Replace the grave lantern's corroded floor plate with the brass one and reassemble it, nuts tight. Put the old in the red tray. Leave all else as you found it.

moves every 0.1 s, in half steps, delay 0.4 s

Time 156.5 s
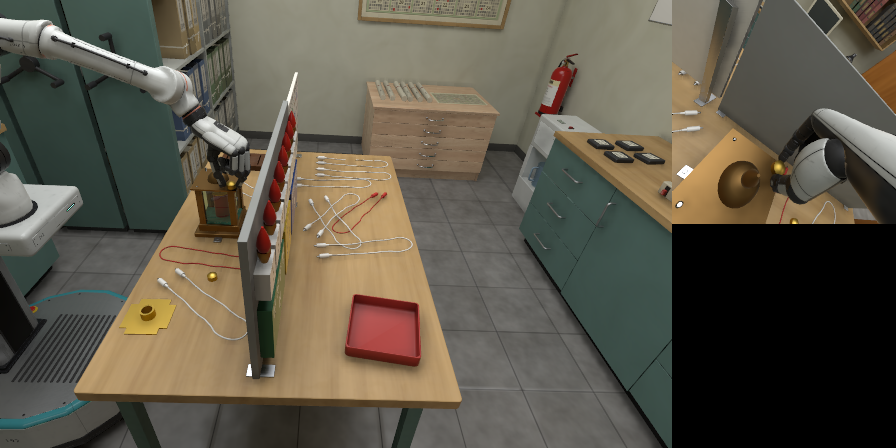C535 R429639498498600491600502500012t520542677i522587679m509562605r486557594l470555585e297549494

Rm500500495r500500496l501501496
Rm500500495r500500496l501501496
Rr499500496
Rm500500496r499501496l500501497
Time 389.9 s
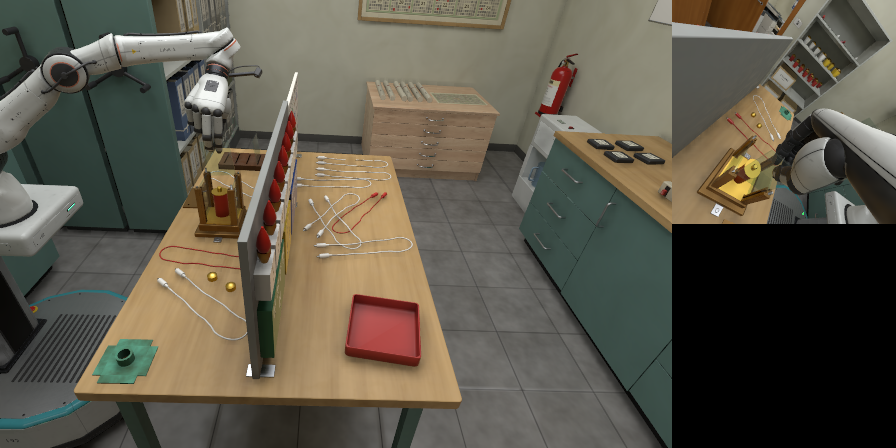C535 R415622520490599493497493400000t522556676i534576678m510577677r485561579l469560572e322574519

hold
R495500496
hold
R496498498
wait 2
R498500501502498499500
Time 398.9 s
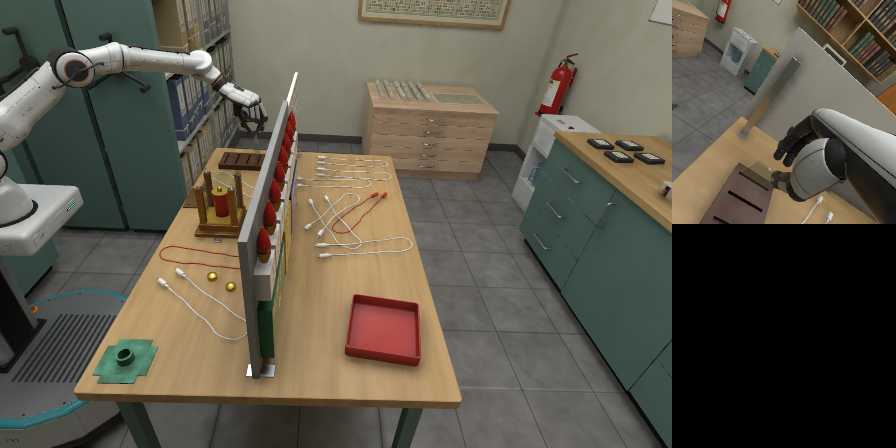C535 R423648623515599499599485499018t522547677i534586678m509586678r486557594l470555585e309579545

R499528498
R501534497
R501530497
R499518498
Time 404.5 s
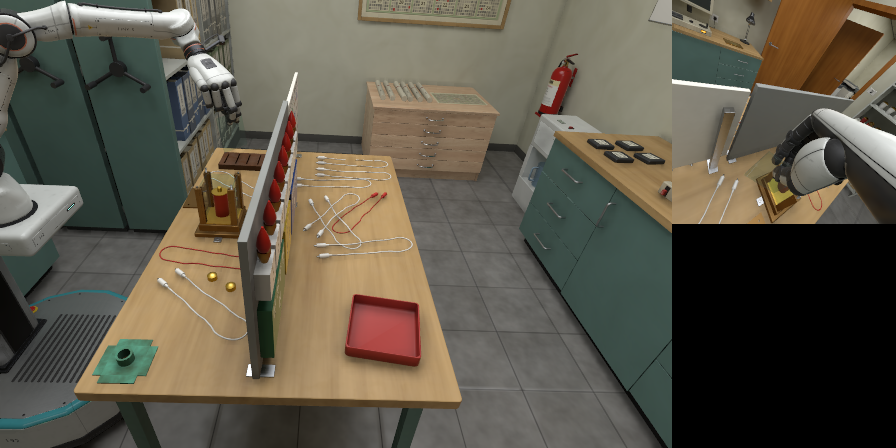C535 R420610546516599500563490423000t522556676i534576678m509576678r485561579l469559572e297553516

R491508398502534496500
R490512399502532496500
R488516404501532497500
R489524420499526498500
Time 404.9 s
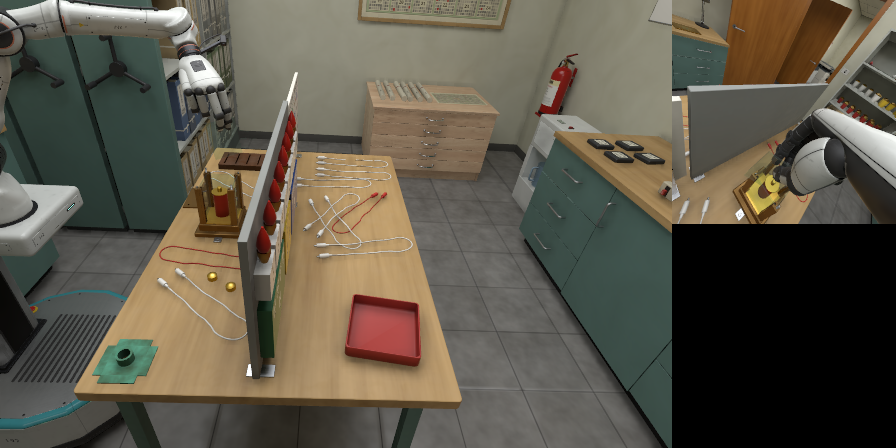C535 R419608525517598498543491410000t522556676i534576678m509576678r485561579l469559572e295551510

R489528443499518498500
R489526471
R491520489
R493520497
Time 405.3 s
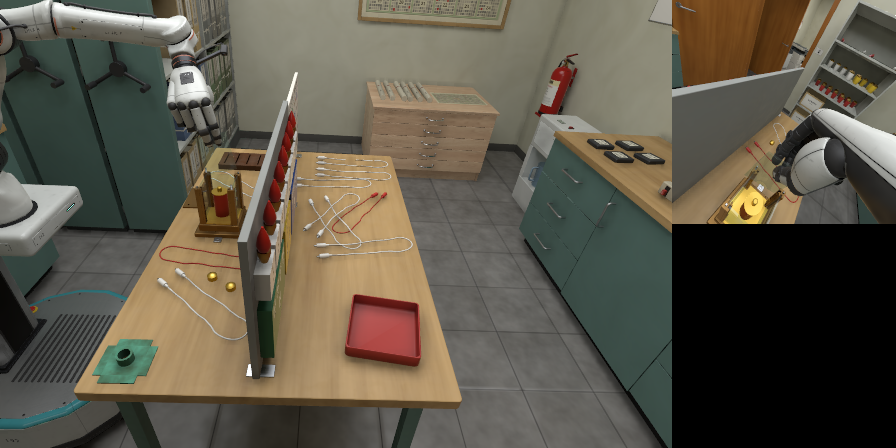C535 R417612504520598497520492402000t522556676i534576678m509576678r485561579l469559572e295549505

R492522498
R485514498
R476504498
R479498504
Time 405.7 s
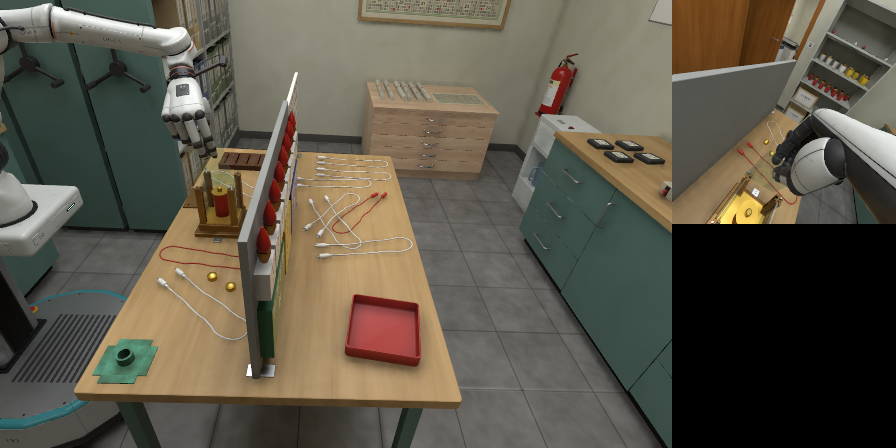C535 R415617499520598495515492401000t522556676i534576678m509576678r485561579l469559572e294549503

R487500510501502502500
R497502514500506504500
R501500513498512508500
R508496505498518515500
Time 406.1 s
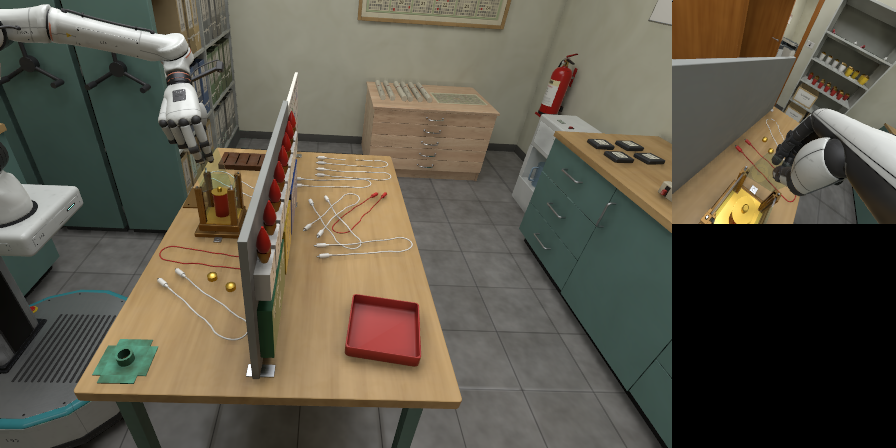C535 R412620499520598495515492401000t522556676i534576678m509576678r485561579l469559572e292548503

R514496496498522524500
R517498490501524528500
R514500489501522525500
R507500493500514516500
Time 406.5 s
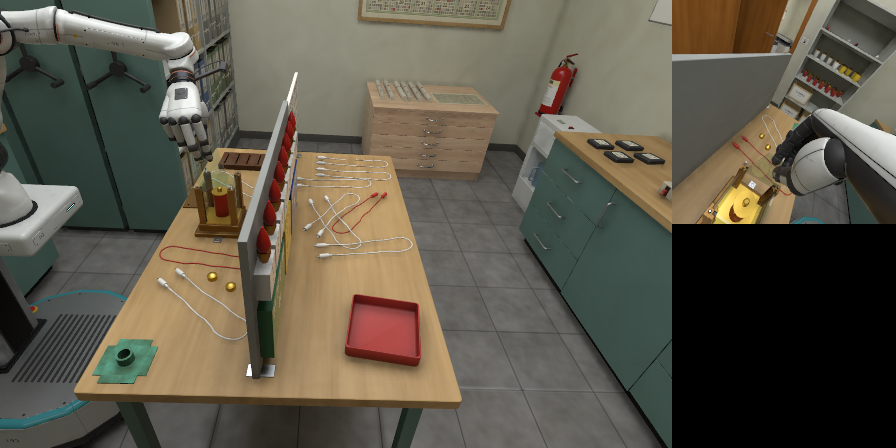C535 R412620502516599493508491401000t522555676i534575678m509576678r485561579l469559572e295549505

hold
hold
hold
R498498497
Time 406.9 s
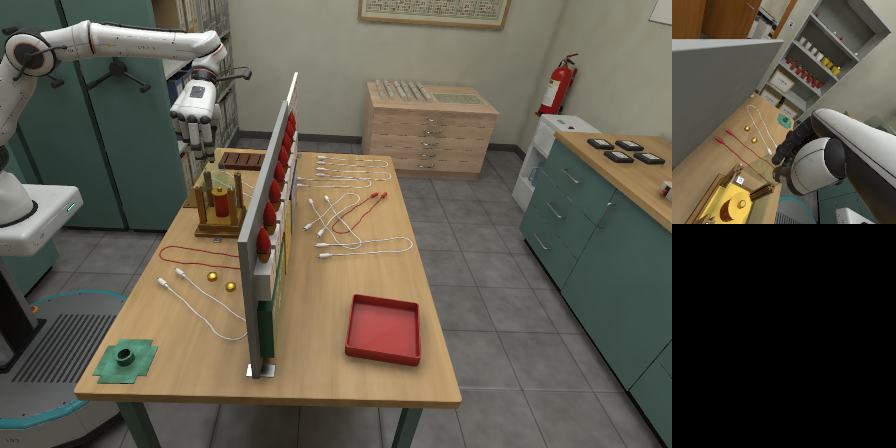C535 R414620500497600492493492401000t522555676i534575678m509576678r485561579l469559572e313561509

R498500497
hold
R496502498t502513496m499492496
R496502498
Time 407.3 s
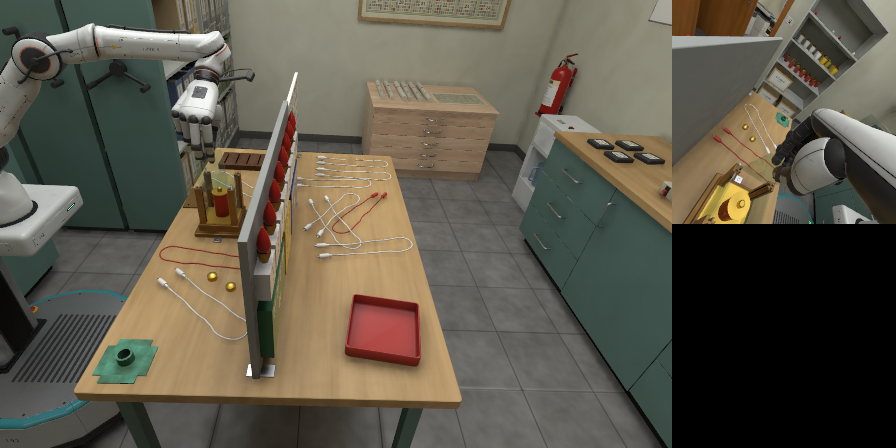C535 R414620500496600492493492401000t522555676i534575678m509576678r485561579l469559572e315563509

R497502499
R499502498
R499502498
R496502498
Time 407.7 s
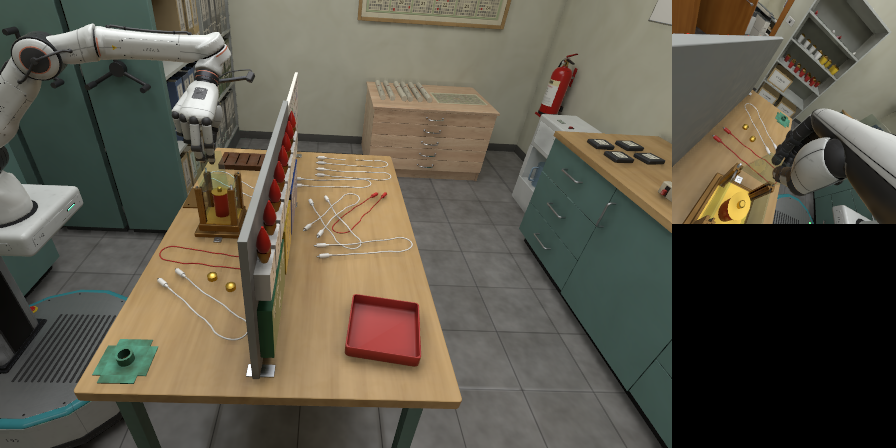C535 R414621500496600492493492401000t522555676i534575678m509576678r485561579l469559572e315563509

R496502498
R496502498
R497502499
R497502499
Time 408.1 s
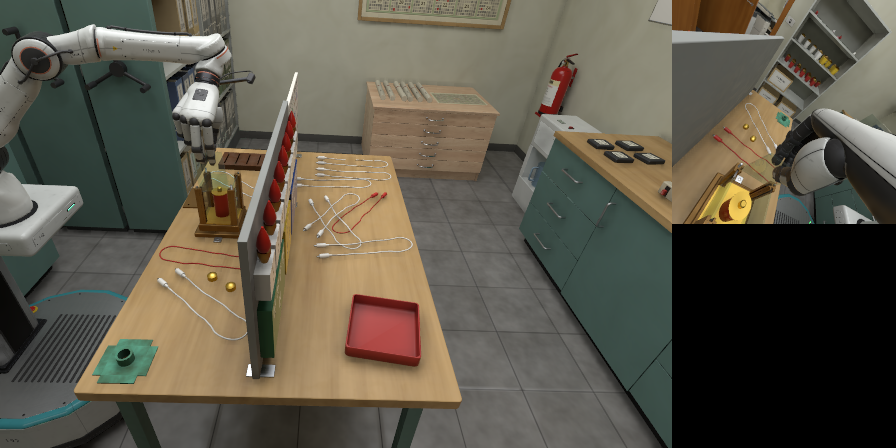C535 R415622500496600492493492401000t522555676i534575678m509576678r485561579l469559572e315563509

R496502498
R496502498
R497498499
R497500499
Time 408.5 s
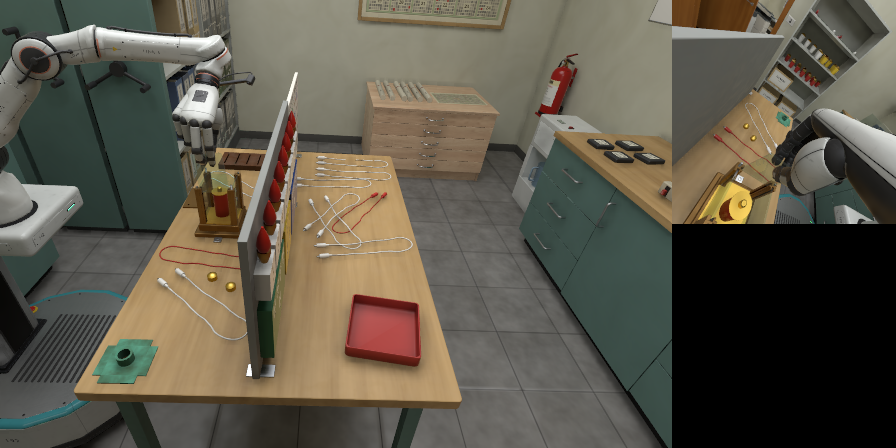C535 R414623500496600492493492401000t522555676i534575678m509576678r485561579l469559572e315563509

hold
hold
hold
hold
R497500499501496502500
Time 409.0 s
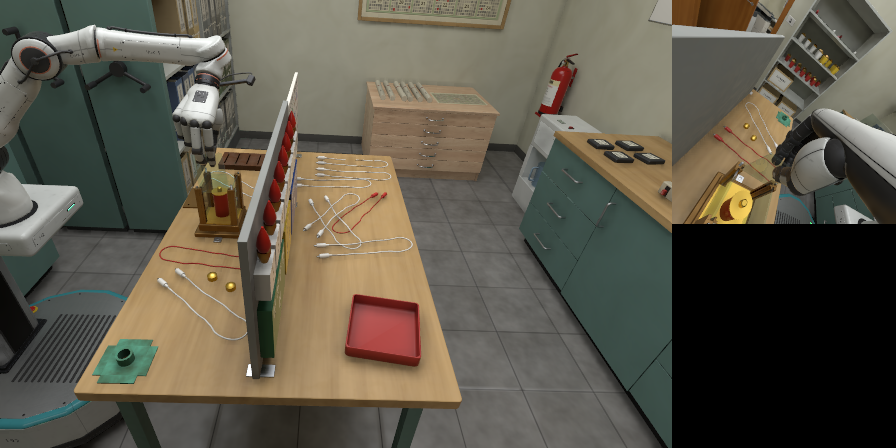C535 R414623500496600492493492401000t522555676i534575678m509576678r485561579l469559572e315563509

R498502501502492503500
R497500502499490503500
R497500502499488503500
R495500503501488502500
R495502503501492502500
R497502502501500502500
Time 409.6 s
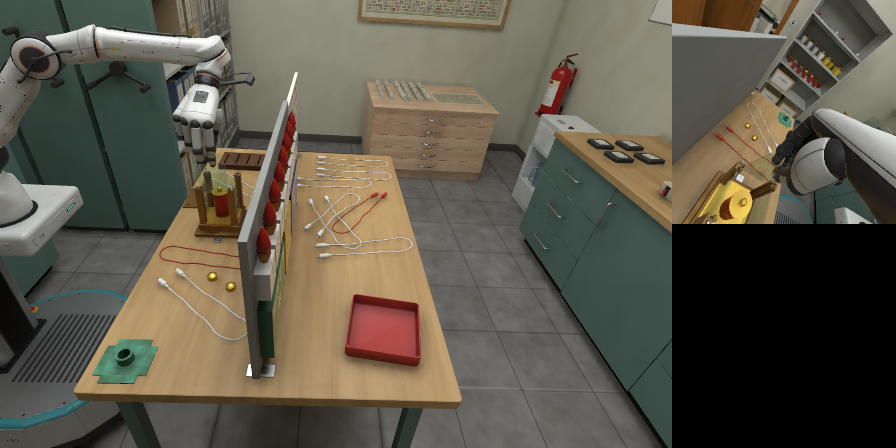C535 R415623500495600492496492400000t522555676i534575678m509576678r485561579l469559572e315563509

R497504499500506500500
R497506499500506500500
R496504500
hold
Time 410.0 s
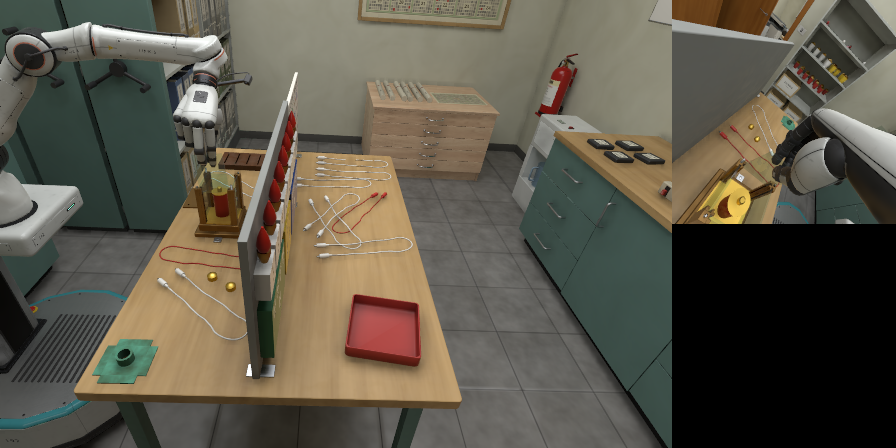C535 R414623501495599491503492400000t523556676i534576678m509576678r485561579l469559572e313561509

hold
R498504497500502500500
R499506494502504499500
R502508487501504497500
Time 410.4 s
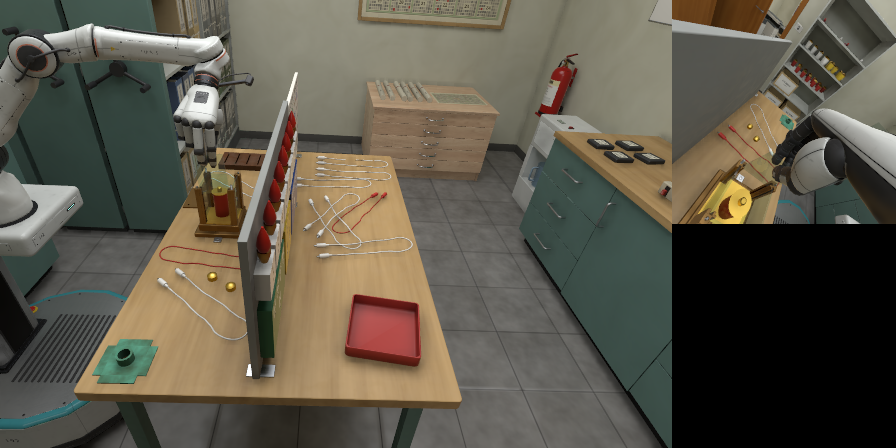C535 R415624500495599491500491400000t523556676i534576678m509576678r485561579l469559572e314562509

R502510485500504493500
R502512487501504490500
R501516495500502488500
R501532497499500491500
R499548498499500494500
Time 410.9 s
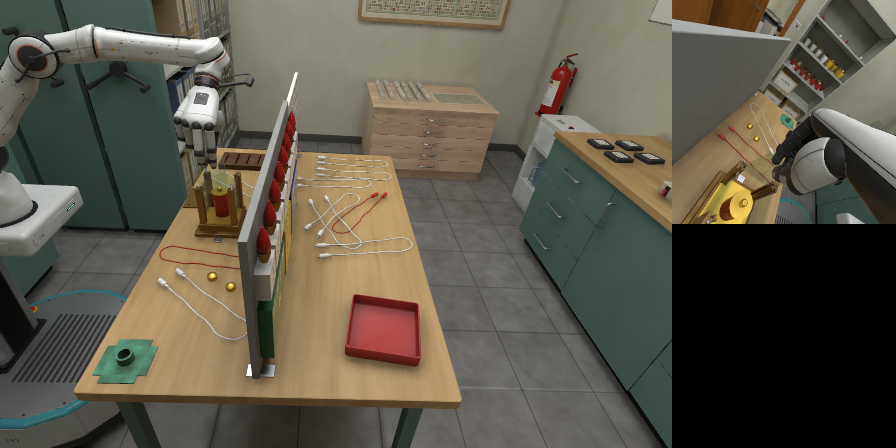C535 R415625499496600492498492400000t522556676i534576678m509576678r485561579l469559572e314562509

R501558497
R499562498
R499564498t501514495i499496498m499493496
R498558497
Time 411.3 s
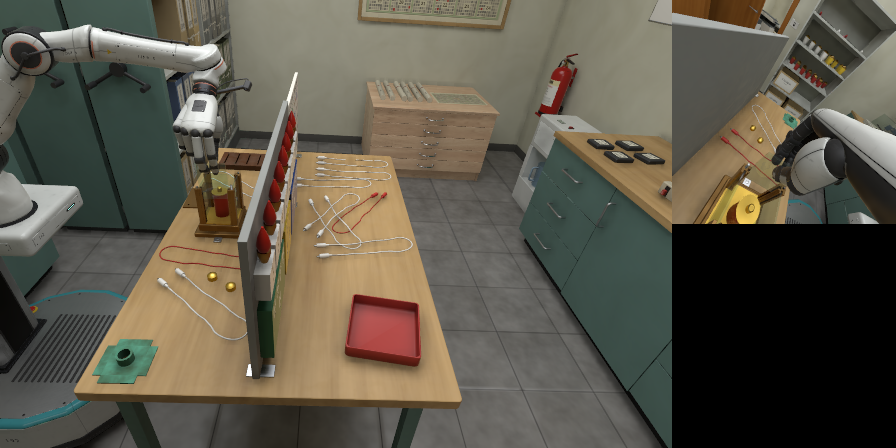C535 R416630498502600492496492400000t522555677i534575678m509576678r485561579l469559572e312560508

R498540497
R498522497
R498510497
R498504497
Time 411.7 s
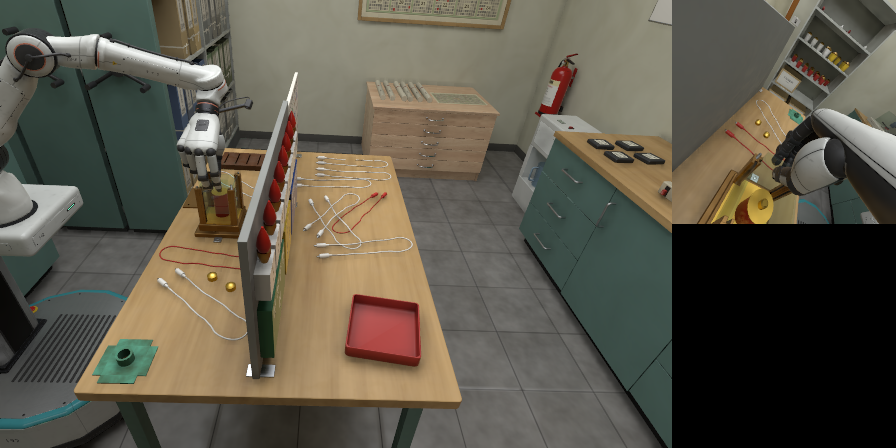C535 R417644498503600491496491400000t522555677i534575678m509575677r485561579l469559572e314562508

R498502497
hold
hold
R499498498
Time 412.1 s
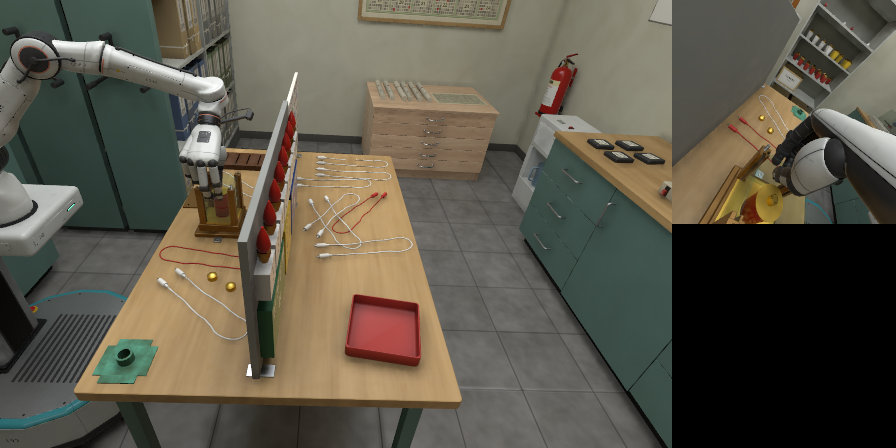C535 R417650498503600491496491400000t521555676i534575677m508575677r485561579l469559572e315563509

hold
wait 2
R499498498500500500500
hold
hold
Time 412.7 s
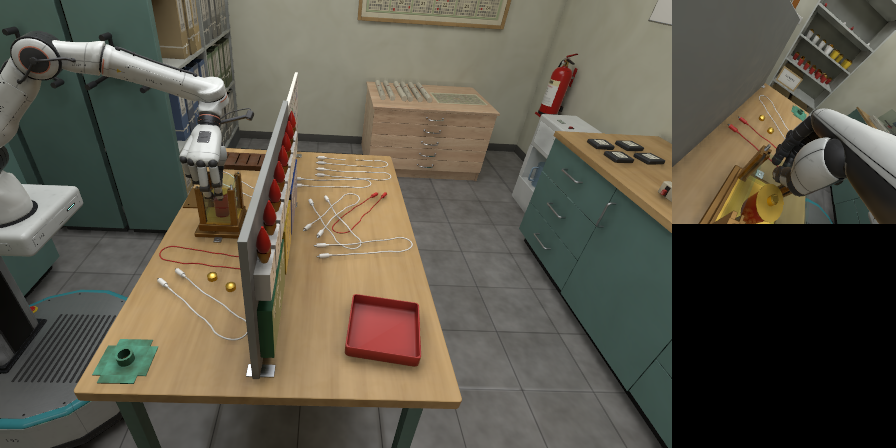C535 R417650498503600491496491400000t521555676i534575677m508576677r485561579l469559572e315563509

hold
Rt501510497i499497499m500495498
Rt500503499i500499499m500499499
Rt500499500i500501500m500501500r501500500l499500500
Rt500499500i500501500m500501500
Rt500498500i500502500m500502500
Rt500498500i500503500m500502500
Rt500494500i500508500m500507500r499499502l501500502
Rt500493500i500509501m500508501r499499505l503496504
Rt500495500r500498505l501498504
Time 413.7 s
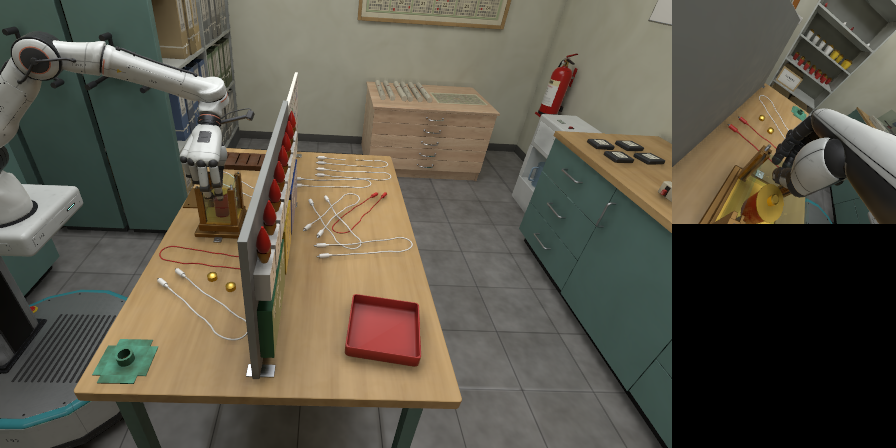C535 R417650498503600491496491400003t521553677i534576677m508577677r486561579l467559572e315563509

Rr500498509l501498507
Rm501502500r500499506l501499506
Rr500500505l501500504
Rr500500503l501500502
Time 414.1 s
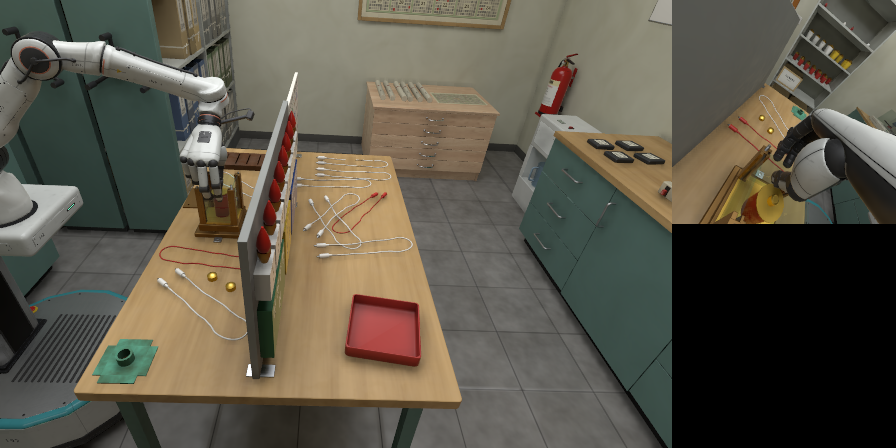C535 R417650498503600491496491400017t521547677i534585678m508585677r486560583l469557575e315563509

Rr500500503l500500503
hold
R496494498r500499502
R496482498502500499500l501500501
R496462498
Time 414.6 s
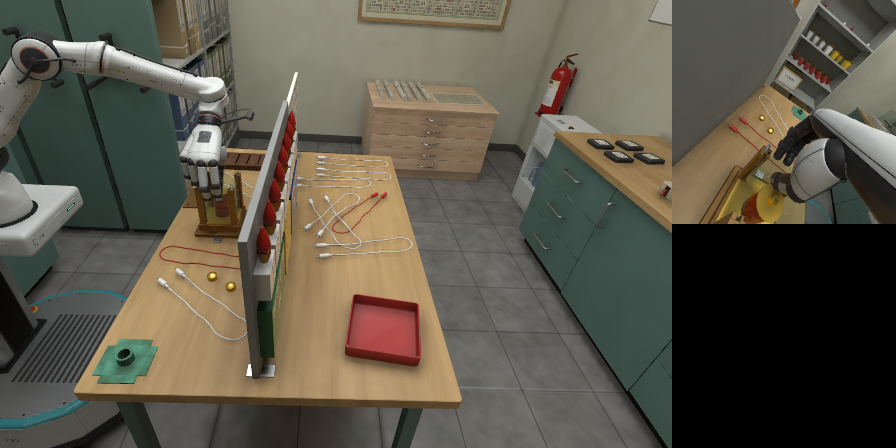C535 R417650498503600491496491400020t521546677i534586678m509587678r486558591l469556582e315563509

R493434504
R487418517t500497500i500504500m500503500
R477426542503500501500t500491500i500510500m500509500
R466448563504498502500t500490500i500511500m500510500
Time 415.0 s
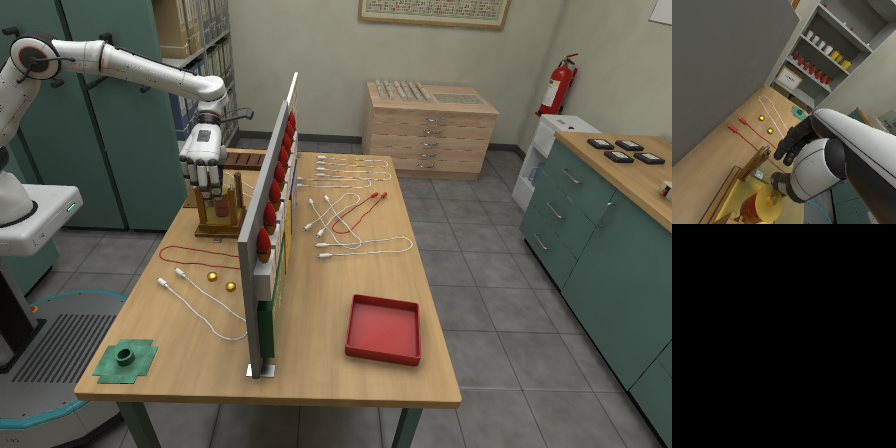C535 R417649498504600492496492400020t521545677i534586678m509587678r486557594l469556585e315563509

R458470577504498502500
R454488586504498502500
R452498590504496502500
R452502590505496504500
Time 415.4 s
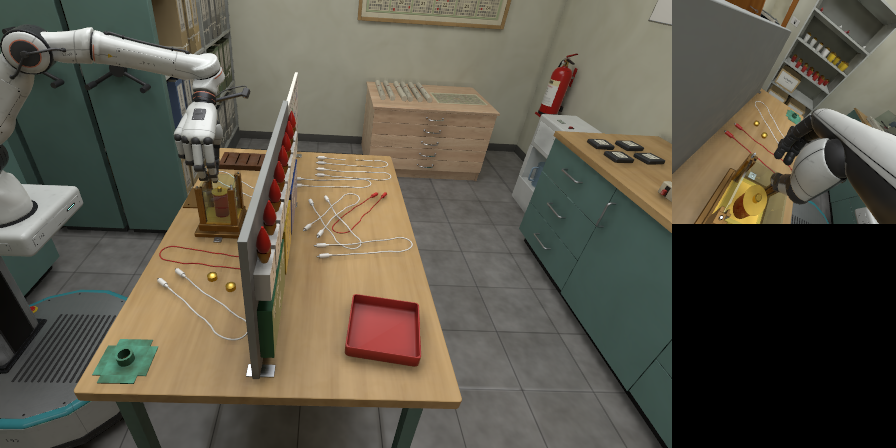C535 R414634503504600493496493400027t521542677i534591678m509591678r486557594l470556585e310559509

R456512581505498504500
R460524573505498504500
R464538564
R469550557505498501500
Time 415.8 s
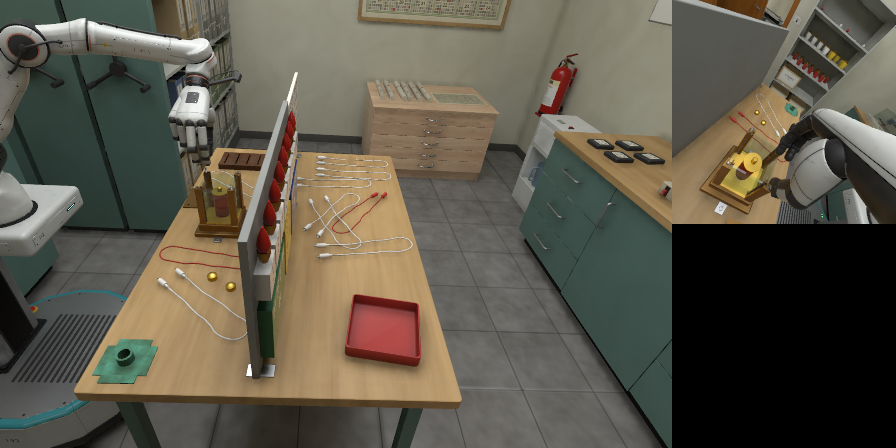C535 R405630522503600495498495400041t521535676i534598678m509598678r486557594l470556585e305557514

R473564547
R479572534
R483584527504498502500
R486588520
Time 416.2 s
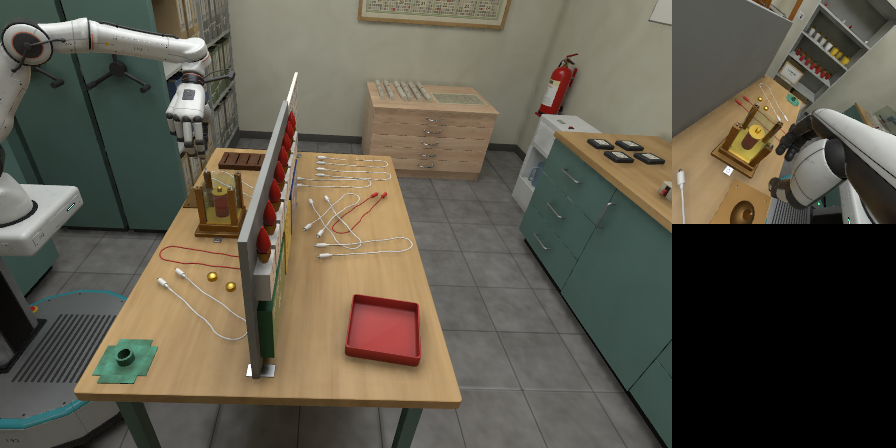C535 R397635538501600497500497400041t521535676i534598678m509598678r486557594l470556585e303558520

R491568512
R493542507
R497518502
R497504499502500499500
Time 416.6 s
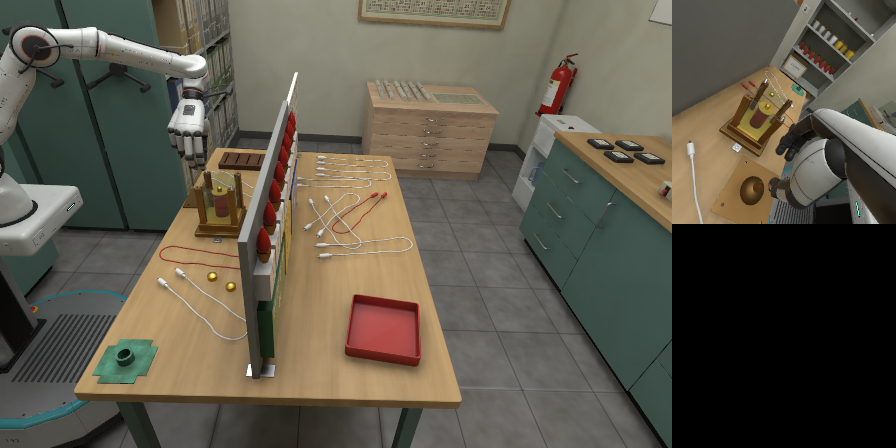C535 R392651548501600499501499400042t521535676i534598678m509598678r486557594l470556585e304561524

hold
hold
R499504498
R499512498
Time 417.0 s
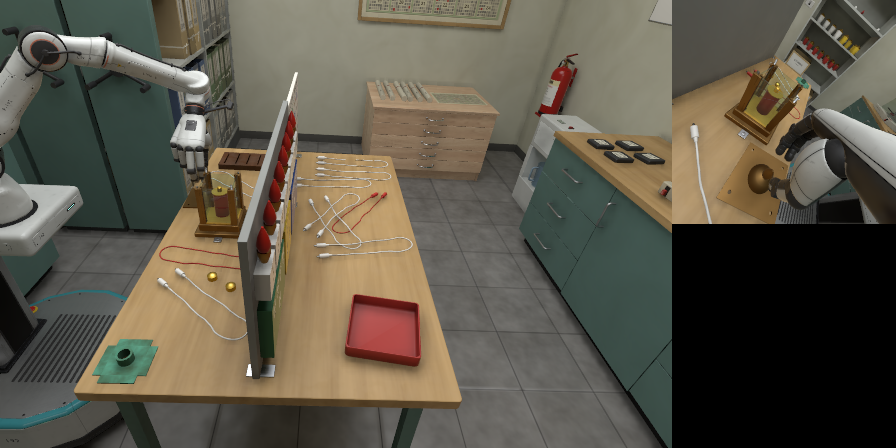C535 R391662550500600500501500400042t521535676i534598678m509598678r486557594l470556585e306563527

R499526498500498500500
R499536498500496500500
R497540499
R497538499502498499500
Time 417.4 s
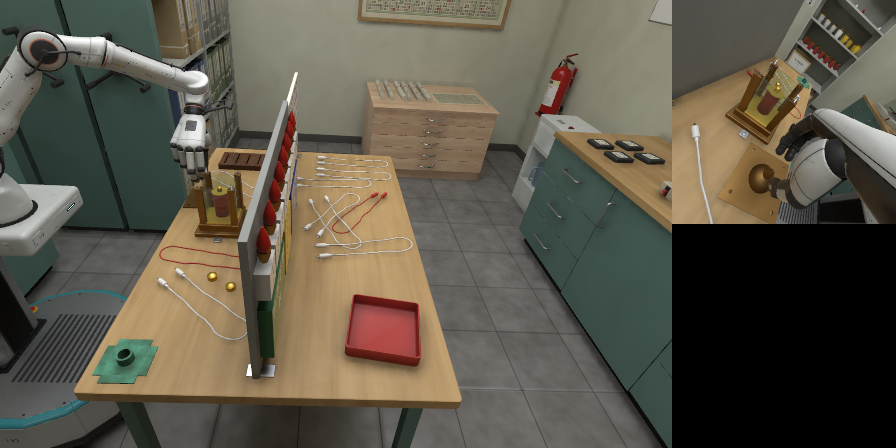C535 R391663550501600500501500400042t521535676i534598678m509598678r486557594l470556585e306563526

R499530498502496499500
R498518497
hold
hold
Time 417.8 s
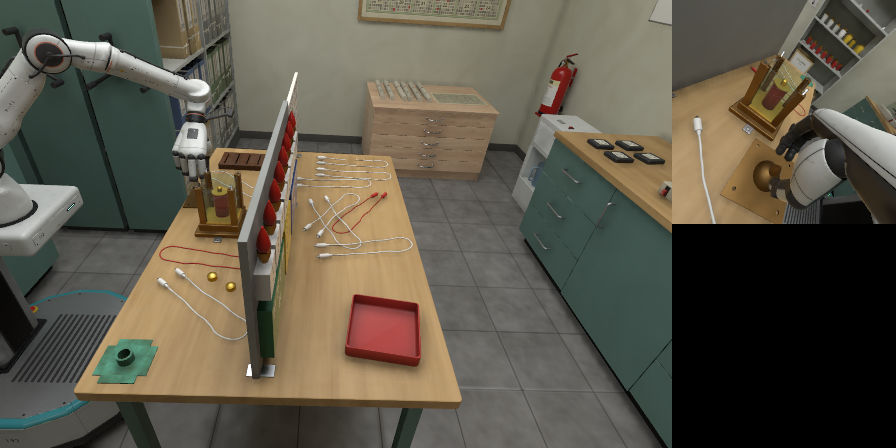C535 R391670550500600500503500400042t521535676i534598678m509598678r486557594l470556585e308565528

hold
R499498498t500503500i500496500m500498500
Rt500509500i500491500m500492500
Rt500512500i500487500m500488500
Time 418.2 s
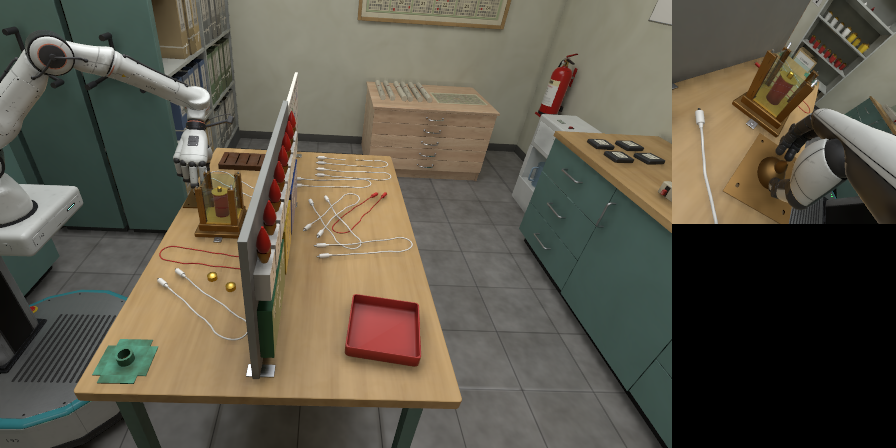C535 R391675550500600501505501400042t521535676i534598678m509598678r486557594l470556585e309566528

Rt500511500i500487500m500488500
Rt500510500i500493500m500489500
Rt500498500i500494499m500495500
Rt500501499i499498499m499500499
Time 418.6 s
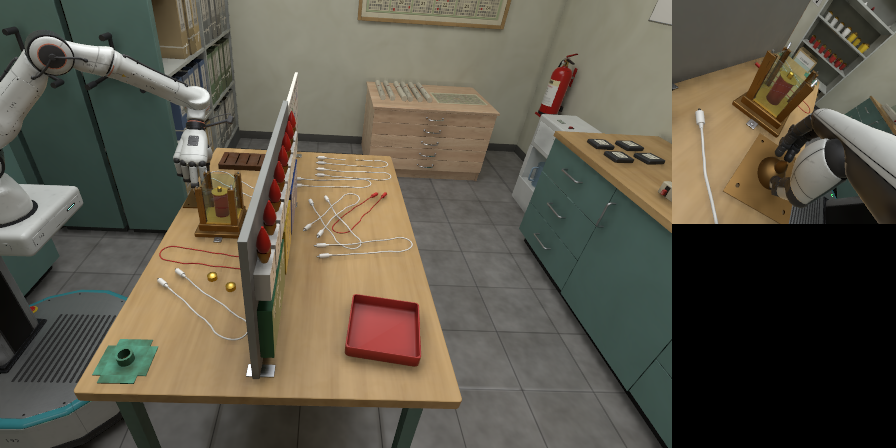C535 R391675550501600501505501400031t521541677i534592678m509593678r486557594l470556585e309566528

Rt501512496i498493498m499495497r500500498l500500498
Rt503524492i498490496m499491495r500500496l500500496
Rt503524492i498489496r500500496l501500496
Rt502521494m500492497r500500496l501501496
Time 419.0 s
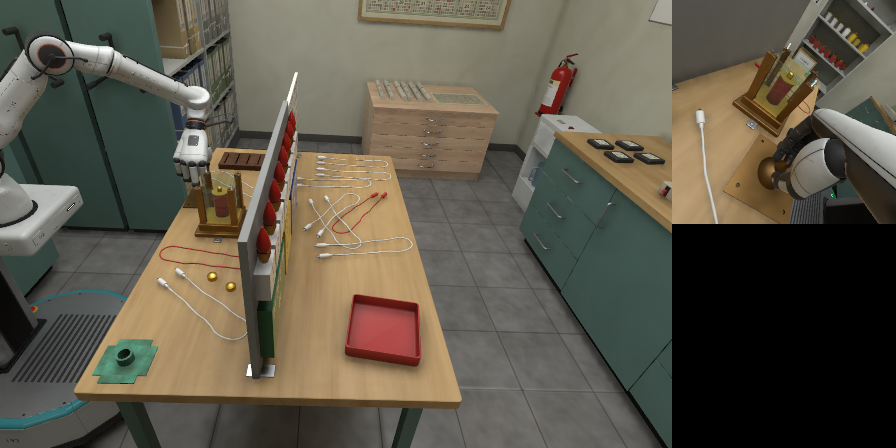C535 R391675550501600501505501400015t521546677i534582678m509583679r486557594l470556585e309566528

Rt502520494i498490497r500500496l501501496
Rr500500496
Rr500501496l500501497
Rr500501496l500501497
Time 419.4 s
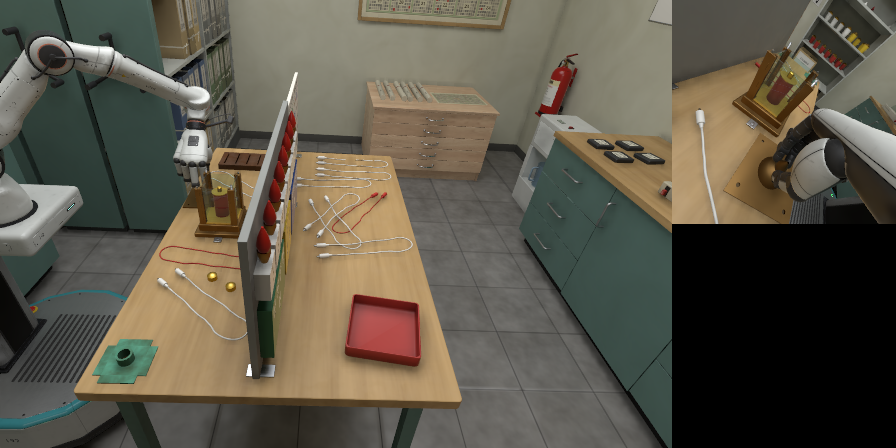C535 R391675550501600501505501400012t521549676i534581678m509582677r486557590l470556581e309566528

R499494498
R499480498r499501496l500501497
R499458498t502521493i497489496m499491496l500501497
R501426495500496500500t503524492i497488495m499489495r499502498
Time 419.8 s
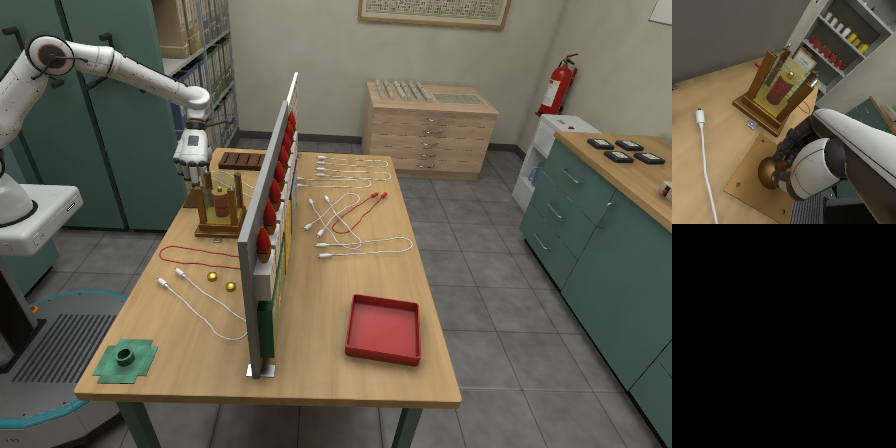C535 R391675550501600501505501400012t521549676i534581678m509582677r486557585l470557577e309566528

R503400489500492500500t503527490i497486494m499488494r500502498l500501499
R504388488500490500500t503528490m499487494r500502499
R504388488500490500500r500502499
R504394488500488500500
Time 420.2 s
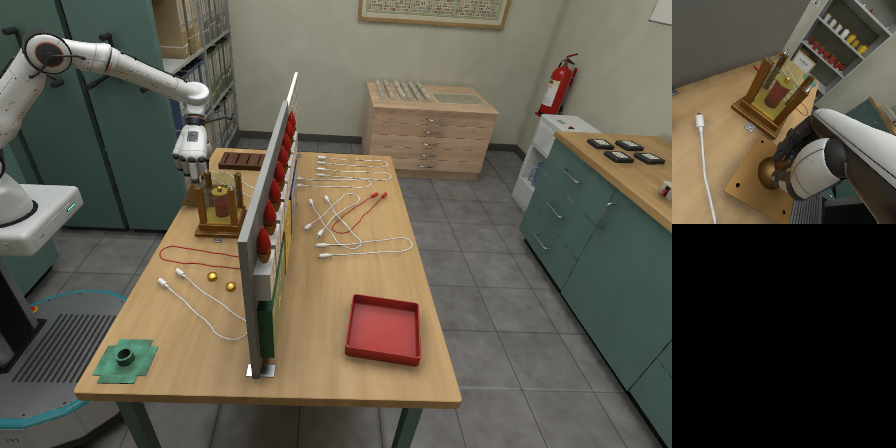C535 R391669550501600501505501400012t521549676i534581678m509583678r486558581l469559573e308565528

R506396487498488501500
R508404486498486501500
R508416483500484500500
R509432480500482500500
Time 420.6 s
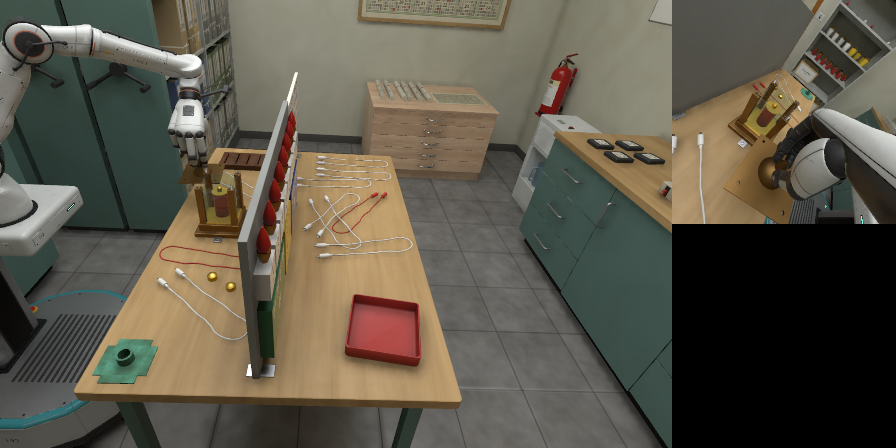C535 R393646548501600501513501401010t521550676i534581678m508582677r486561580l469560572e301558522

R511442477499478498500
R512458474499474498500
R514470473500472500500
R516482469502470499500
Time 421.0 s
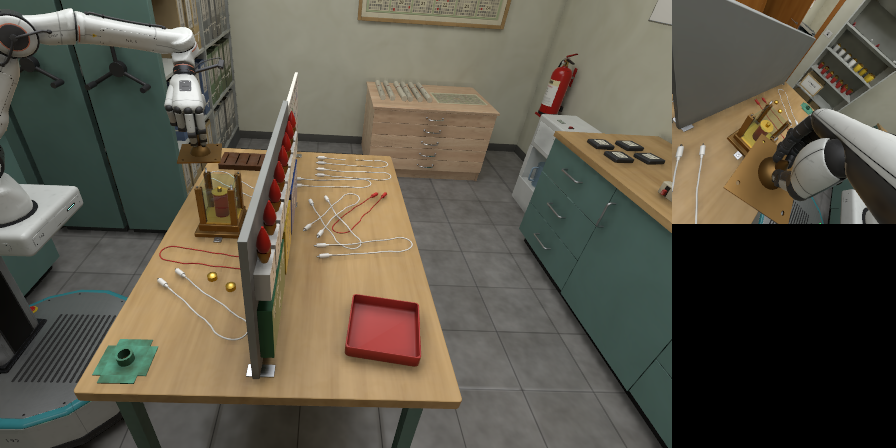C535 R394627545500600501524501403010t521550676i534580678m508582677r486561580l469560572e296553518

R517490466501466497500
R517494466501466497500
R517496466501466497500
R517496466501464497500
